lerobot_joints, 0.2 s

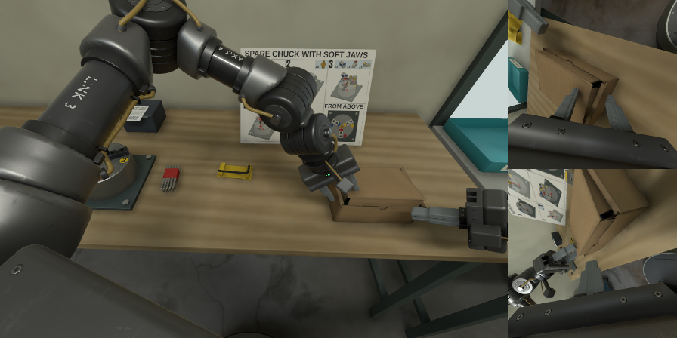R joints 105 63 -121 120 -16 17 -15, 484 -192 122, 18 83 -53, -11 -52 -85, 0. L joints 108 13 -114 110 -36 -7 33, 515 -43 92, 23 -51 -83, -38 74 -56, 50. Torso joints 671. Base. Head 22 47. Camera 124 29 527, 63 25 -73, 37 -93 0
{"right_j1.pos": 104.9, "right_j2.pos": 62.5, "right_j3.pos": -120.6, "right_j4.pos": 120.4, "right_j5.pos": -16.5, "right_j6.pos": 17.1, "right_j7.pos": -14.8, "right_grip.pos": 0, "left_j1.pos": 108.3, "left_j2.pos": 12.9, "left_j3.pos": -114.5, "left_j4.pos": 109.9, "left_j5.pos": -35.6, "left_j6.pos": -7.4, "left_j7.pos": 32.8, "left_grip.pos": 46, "t1.pos": 671.1, "forward.pos": 0.0, "left.pos": 0.0, "turn_left.pos": 0.0, "pan.pos": 21.8, "tilt.pos": 46.9}

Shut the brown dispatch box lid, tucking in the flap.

{"right_j1.pos": 107.3, "right_j2.pos": 65.7, "right_j3.pos": -120.3, "right_j4.pos": 120.5, "right_j5.pos": -19.2, "right_j6.pos": 20.6, "right_j7.pos": -15.1, "right_grip.pos": 0, "left_j1.pos": 107.0, "left_j2.pos": 12.6, "left_j3.pos": -114.9, "left_j4.pos": 109.7, "left_j5.pos": -35.3, "left_j6.pos": -8.5, "left_j7.pos": 32.1, "left_grip.pos": 46, "t1.pos": 671.1, "forward.pos": -0.1, "left.pos": 0.0, "turn_left.pos": 0.0, "pan.pos": 21.7, "tilt.pos": 46.9}
